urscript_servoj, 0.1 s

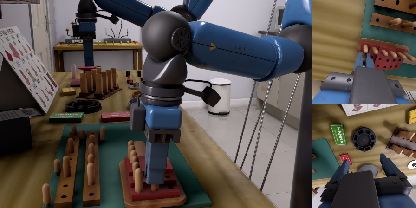R joints 5 27 87 0 -114 -5, 582 -261 166, 0 0 -100, 0 -100 0, 94. L joints 22 9 94 2 -98 -22, 478 367 60, 9 0 -100, -1 -100 0, 11. Torso joints 716. Base. Camera 569 869 316, -18 -95 -26, -98 18 0
servoj([0.0901, 0.4756, 1.5131, -0.0002, -1.9889, -0.0900]) # right
rq_move(0) # right
servoj([0.3794, 0.1484, 1.6491, 0.0321, -1.7178, -0.3863]) # left
rq_move(225) # left
set_torso([0.716])
set_base([0.000, 0.000, 0.0000])

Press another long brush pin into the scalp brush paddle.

servoj([0.0908, 0.4743, 1.5143, 0.0003, -1.9886, -0.0906]) # right
servoj([0.3794, 0.1474, 1.6522, 0.0327, -1.7192, -0.3865]) # left
rq_move(255) # left
set_base([0.000, 0.000, 0.0004])
